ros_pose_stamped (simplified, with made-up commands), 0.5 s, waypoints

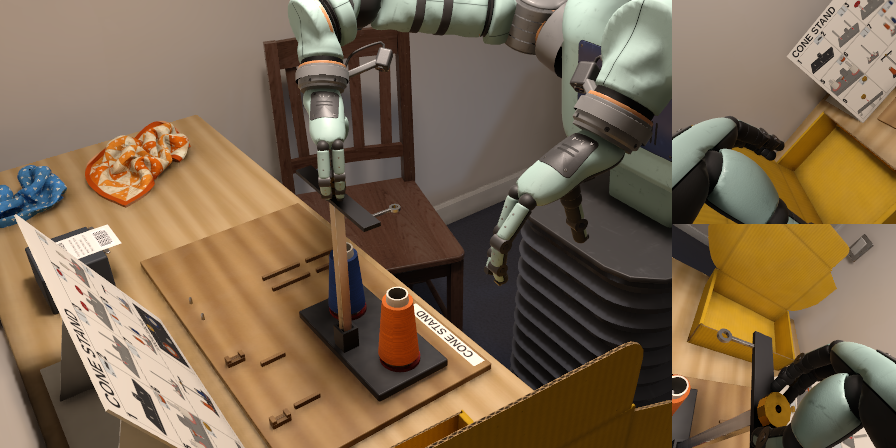R 553 -41 300, 0 0 -100, 53 85 0, 32, tips 13 17 104, 20 62 105, 5 61 105. L 500 269 360, 0 0 -100, -100 0 0, 81, tips 13 10 103, 18 -89 104, 3 -90 105. Base. Camera 892 671 747, -36 -76 -54, -88 46 -6
right_pose: {position: {x: 0.5527, y: -0.0412, z: 0.3003}, orientation: {x: 0.275, y: 0.961, z: 0.000, w: 0.001}}
right_gripper: {position: 0.0319}
right_thumb: {thumb_x: 0.0125, thumb_y: 0.0171, thumb_z: 0.1044}
right_index: {index_x: 0.0203, index_y: 0.0620, index_z: 0.1055}
right_middle: {middle_x: 0.0048, middle_y: 0.0612, middle_z: 0.1052}
left_pose: {position: {x: 0.4997, y: 0.2687, z: 0.3596}, orientation: {x: 0.707, y: -0.707, z: -0.001, w: 0.000}}
left_gripper: {position: 0.0806}
left_thumb: {thumb_x: 0.0127, thumb_y: 0.0103, thumb_z: 0.1033}
left_index: {index_x: 0.0178, index_y: -0.0890, index_z: 0.1043}
left_middle: {middle_x: 0.0034, middle_y: -0.0895, middle_z: 0.1052}
base: {forward: 0.0000, left: 0.0000, turn_left: 0.000}

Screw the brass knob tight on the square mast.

right_pose: {position: {x: 0.5541, y: -0.0406, z: 0.3005}, orientation: {x: -0.183, y: 0.983, z: 0.001, w: 0.001}}
right_gripper: {position: 0.0213}
right_thumb: {thumb_x: 0.0126, thumb_y: 0.0221, thumb_z: 0.1044}
right_index: {index_x: 0.0203, index_y: 0.0560, index_z: 0.1054}
right_middle: {middle_x: 0.0058, middle_y: 0.0562, middle_z: 0.1052}
left_pose: {position: {x: 0.4998, y: 0.2693, z: 0.3594}, orientation: {x: 0.707, y: -0.707, z: 0.000, w: 0.001}}
base: {forward: 0.0000, left: 0.0001, turn_left: 0.000}
